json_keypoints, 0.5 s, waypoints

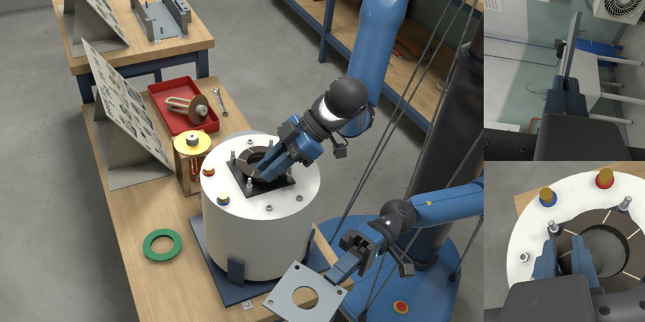R 549 -25 1009, 67 -20 -72, -29 -96 0, 19. L 548 208 916, 98 21 0, 0 0 -100, 5. Base. Camera 955 526 1691, -38 -61 -69, -85 52 1
{"right": {"points": [469.5, -1.5, 1095.6, 555.0, -6.7, 1009.4, 543.9, -43.8, 1009.3]}, "left": {"points": [430.8, 183.1, 916.4, 548.0, 208.5, 903.6, 548.1, 208.4, 928.3]}, "base": [0.0, 0.0, 0.000]}

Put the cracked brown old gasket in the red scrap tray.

{"right": {"points": [458.8, -76.8, 1126.0, 543.1, -84.8, 1039.3, 533.8, -116.4, 1039.4]}, "left": {"points": [431.1, 183.8, 917.8, 548.4, 208.9, 907.0, 548.5, 208.9, 927.0]}, "base": [-0.1, 0.3, 0.001]}
